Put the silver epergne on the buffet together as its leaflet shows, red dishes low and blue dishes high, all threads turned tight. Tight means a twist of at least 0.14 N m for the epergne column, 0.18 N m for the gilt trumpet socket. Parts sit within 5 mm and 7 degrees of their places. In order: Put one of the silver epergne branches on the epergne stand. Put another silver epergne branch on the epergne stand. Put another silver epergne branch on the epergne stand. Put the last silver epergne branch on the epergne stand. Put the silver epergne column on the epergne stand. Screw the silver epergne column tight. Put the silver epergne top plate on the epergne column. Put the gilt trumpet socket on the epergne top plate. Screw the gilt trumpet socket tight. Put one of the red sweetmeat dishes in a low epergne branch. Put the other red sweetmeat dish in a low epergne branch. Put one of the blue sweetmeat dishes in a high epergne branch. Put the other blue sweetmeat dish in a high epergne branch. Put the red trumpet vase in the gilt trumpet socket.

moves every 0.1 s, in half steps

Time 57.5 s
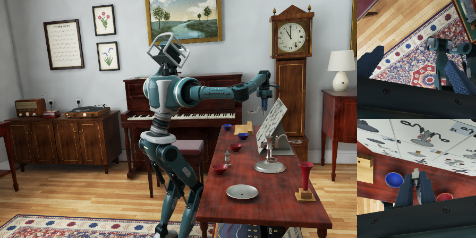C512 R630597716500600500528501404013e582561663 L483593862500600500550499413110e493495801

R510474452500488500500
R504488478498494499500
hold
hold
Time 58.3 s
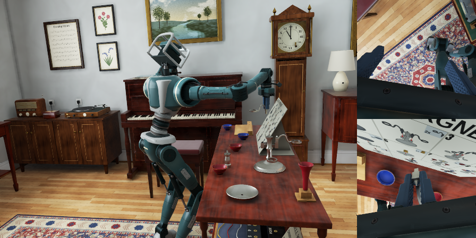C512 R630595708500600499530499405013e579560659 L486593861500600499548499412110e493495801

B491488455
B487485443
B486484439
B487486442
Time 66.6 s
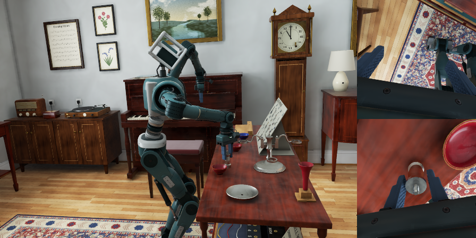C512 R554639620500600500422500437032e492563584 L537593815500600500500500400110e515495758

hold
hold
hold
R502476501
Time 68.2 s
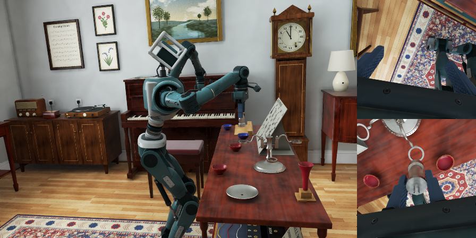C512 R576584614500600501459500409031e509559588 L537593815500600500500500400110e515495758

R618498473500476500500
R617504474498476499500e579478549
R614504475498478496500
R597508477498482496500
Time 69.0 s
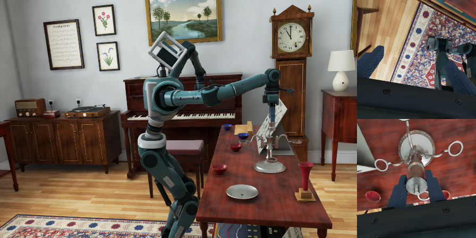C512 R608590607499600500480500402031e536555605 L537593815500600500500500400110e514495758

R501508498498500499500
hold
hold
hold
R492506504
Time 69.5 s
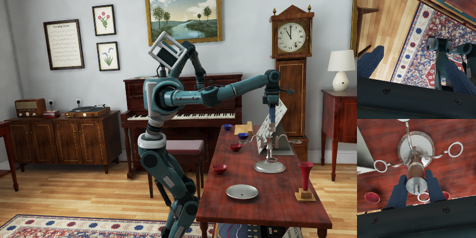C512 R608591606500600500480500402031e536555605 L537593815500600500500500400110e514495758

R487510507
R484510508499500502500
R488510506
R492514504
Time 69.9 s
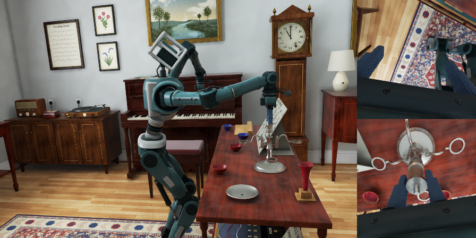C512 R605593608499600499480499402031e533557603 L537593815500600500500500400110e514495758

R497516500
R500516500
R500516500
R501518498
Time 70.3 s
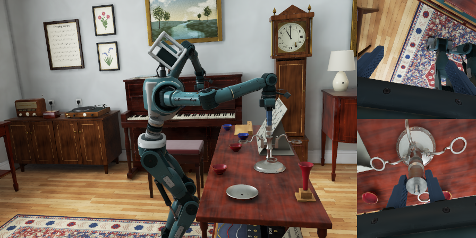C512 R605595608500600499480499402031e533558602 L537593815500600499500499400110e514495758

hold
hold
R503506500
R503494500
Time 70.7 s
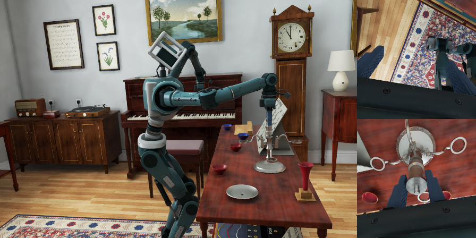C512 R605594608499600499480499402031e533558602 L537593815500600499500499400110e515495758

R501486498
R500478500
R499482502
hold
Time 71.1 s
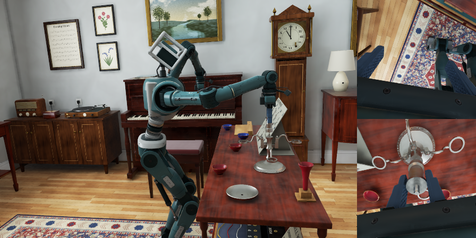C512 R605591608499600499480499402031e533557603 L537593815500600500500500400110e514495758

hold
R500500500
R500500500
R500506500
R501514498
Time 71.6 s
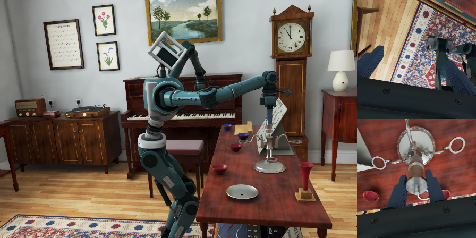C512 R605592608499600499480499402031e533557603 L537593815500600500500500400110e514495758

R501518498
R500518500
R500518500
R500516500
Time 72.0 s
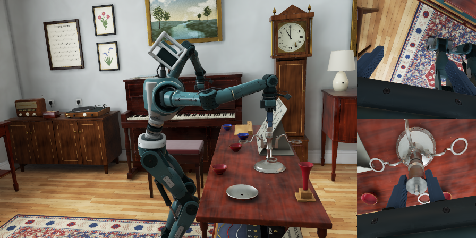C512 R605597608499600499480499402031e533558602 L537593815500600500500500400110e514495758

R500510500
hold
hold
R500502500498548499500
R500502500498596499500
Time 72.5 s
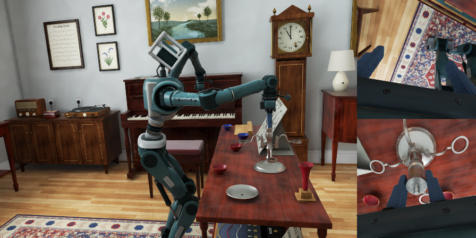C512 R605597608499600499468499405031e533559602 L537593815500600500500500400110e514495758

R500502500498616499500
R500502500498618499500
R500502500498620499500
R500502500498620499500
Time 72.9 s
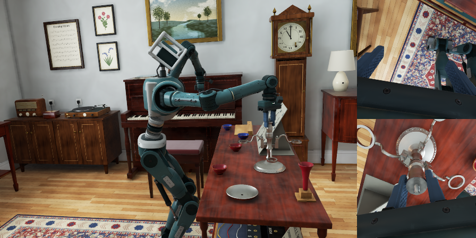C512 R605597608499600499407499463031e533560602 L537593815500600500500500400110e514495758

R500502500498620499500
R500502500498618499500
R502502501498620499500
R503502500498620499500
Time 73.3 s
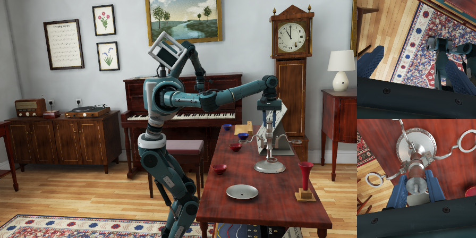C512 R605597608499600499412500547031e533560602 L537593815500600500500500400110e514495758

R503502500498620499500
R503502500498620499500
R503502500498620499500e500498497
R503502500496618499500
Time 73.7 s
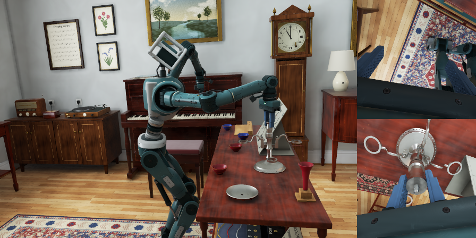C512 R605597608499600500480500598031e533561602 L537593815500600500500500400110e515495758

R503502500496618499500
R504502498496620499500
R502502497497620500500
R502502497496618499500
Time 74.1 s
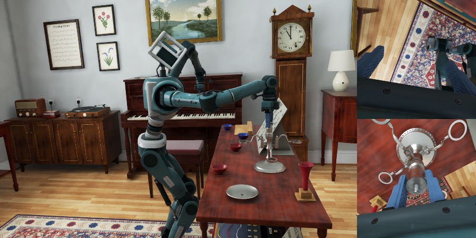C512 R605597608499600500562501578031e533561602 L537593815500600499500499400110e515495759

R502502497496618499500
R502502497497620500500
R501502498497620500500
R501502498497620500500
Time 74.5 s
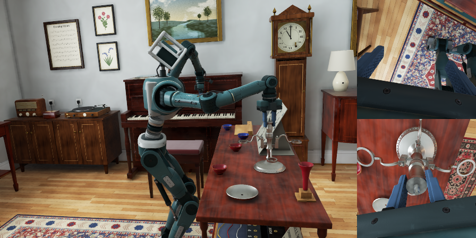C512 R605597608500600499600500502031e533562602 L537593815500600499500499400110e515495759

R501502498499620502500
R501502498500620500500
R501502498498620499500
R501502498498612499500
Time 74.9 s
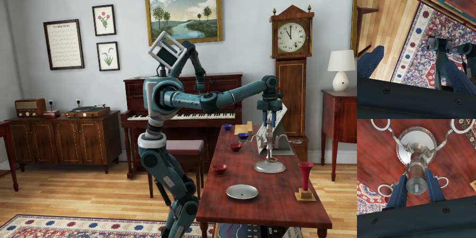C512 R605597608499600499566500425031e534563603 L537593815500600500500500400110e515495759

R501502498498570499500
hold
R500502497498506499500
hold
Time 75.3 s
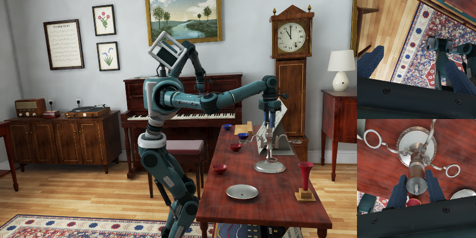C512 R605597608499600499539500408031e534564603 L537593815500600500500500400110e515495759

hold
R501504498498498499510
hold
hold
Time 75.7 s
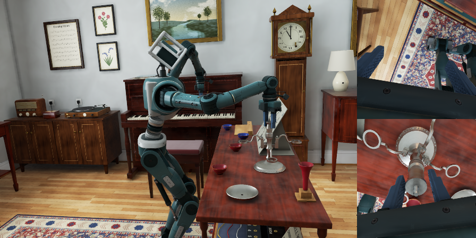C512 R605598608499600499539499408041e534564603 L537593815500600500500500400110e515495759

R500498500500500500500
R500498500500492500500
R500500500500452500500e500492497
R500500500500410500500
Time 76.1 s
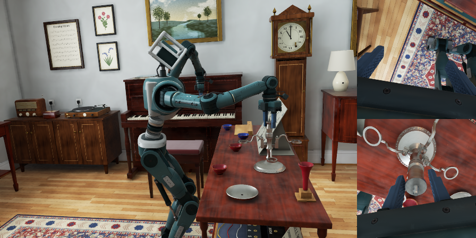C512 R605598608499600499552499415041e533563603 L537593815500600499500499400110e515495758

R500498500502388501500
R500500500502384501500
R500500500500384500500
R500500500500384500500
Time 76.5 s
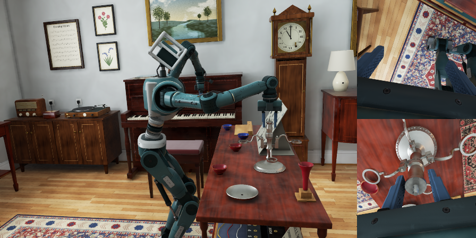C512 R605598608499600499596500470041e533562602 L537593815500600500500500400110e514495758

R500500500502384501500
R500500500502384501500
R500500500500384500500
R500500500500382500500
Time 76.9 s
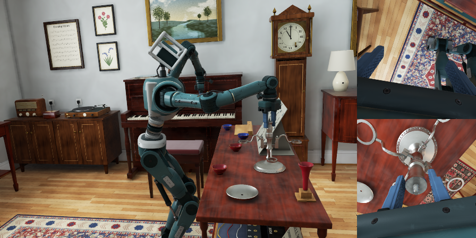C512 R605598608499600499579501562041e533562602 L537593815500600500500500400110e514495758

R500500500500384500500
R500500500502384501500
R500500500502384501500
R500500500500382500500
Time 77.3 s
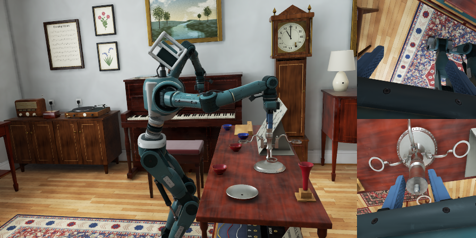C512 R605598608499600499504501600041e533561602 L537593815500600500500500400110e514495758

R500500500500384500500
R500500500500384500500
R500500500502384501500
R500500500500384503500
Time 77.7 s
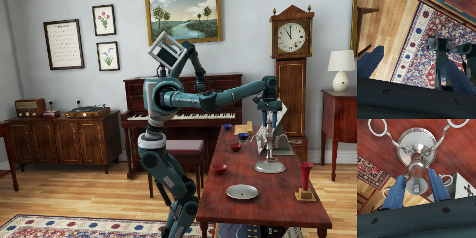C512 R605598608500600499427501569041e533561602 L537593815500600500500500400110e514495758

R500500500502384501500
R500500500502386501500
R500500500500384500500
R500500500500392500460e498490499
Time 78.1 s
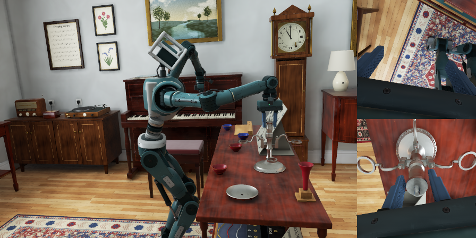C512 R605598608499600499400499491041e533560602 L537593815500600500500500400110e514495758

R500500500500430500500
R500500500500474500500
hold
R500500500500508500500
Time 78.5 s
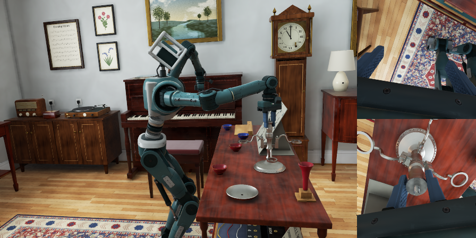C512 R605598608500600498408499461031e533559602 L537593815500600500500500400110e515495758

R500500500500548500500
R500500500500592500500
R502500501500612500500
R502500501498616499500
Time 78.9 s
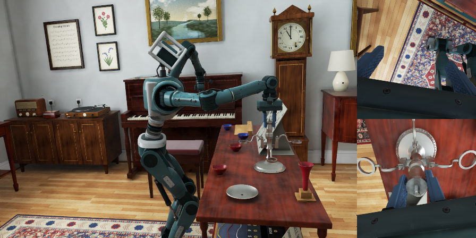C512 R605598608499600499401499515031e533560602 L537593815500600500500500400110e515495758

R502500501498616499500
R503500500498616499500
R503500500498618499500
R503500500497618498500
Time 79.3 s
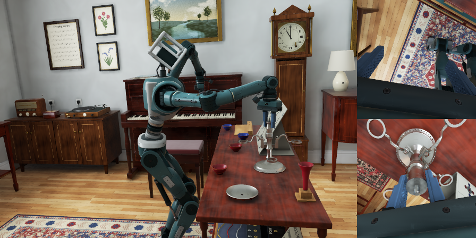C512 R605598608499600500446500584031e533560602 L537593815500600500500500400110e515495758

R503500500497618498500
R503500500497618498500
R504500498496616499500
R504500498496616499500
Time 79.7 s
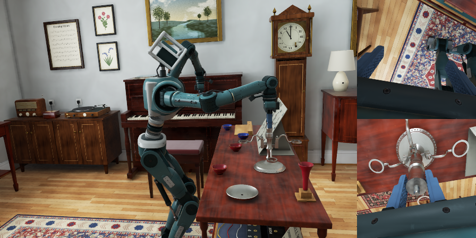C512 R605598608499600500528500596031e533561602 L537593815500600500500500400110e515495758

R502500497496618499500
R502500497496618499500
R502500497496618499500
R502500497497618500500
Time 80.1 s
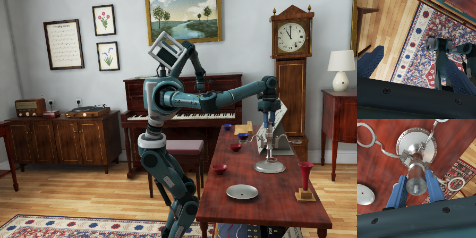C512 R605598608500600499591500541031e533562602 L537593815500600500500500400110e515495758

R501500498497618500500
R501500498497618500500
R501500498499616502500e503496502
R501500498500618500500
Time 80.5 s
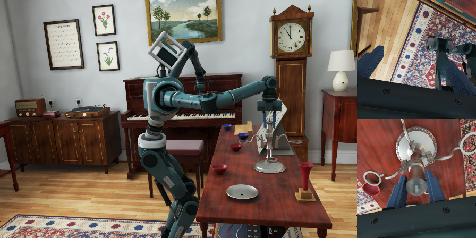C512 R605598608500600499590500457031e533563603 L537593815500600499500499400110e515495758

R501500498500616500500
R501500498498610499500
R500500497498570499500
hold
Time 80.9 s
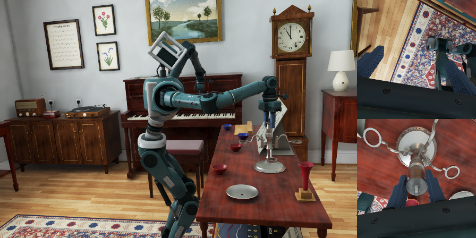C512 R605598608499600499540499408031e533563603 L537593815500600500500500400110e514495758

hold
hold
R501500498500500500510
hold
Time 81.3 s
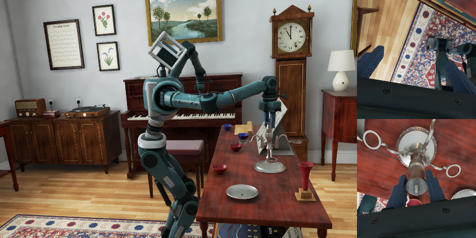C512 R605598608499600499538500408036e533563603 L537593815500600500500500400110e514495758

R500500500
hold
R500500500498474499500
R500500500500430500500
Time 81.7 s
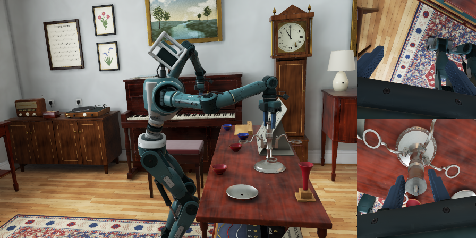C512 R605598608500600499545499411041e533563603 L537593815500600500500500400110e514495758

R500500500499396502500
R500500500500384503500
R500500500502384501500
R500500500502384501500
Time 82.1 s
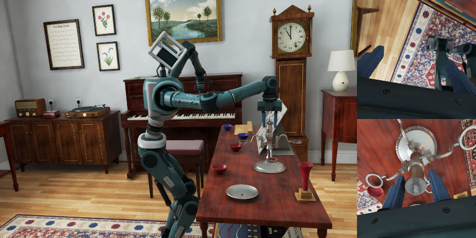C512 R605598608499600499595501470041e533562603 L537593815500600500500500400110e514495758

R500500500500384500500
R500500500500384500500
R500500500502384501500
R500500500502384501500
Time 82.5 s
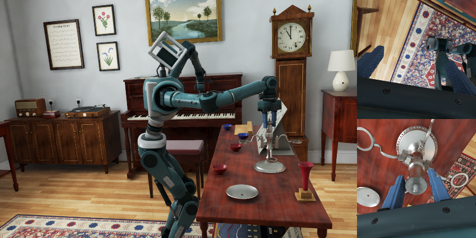C512 R605598608499600499586501552041e533562602 L537593815500600500500500400110e514495758

R500500500502382501500
R500500500500384500500
R500500500500384500500
R500500500502384501500
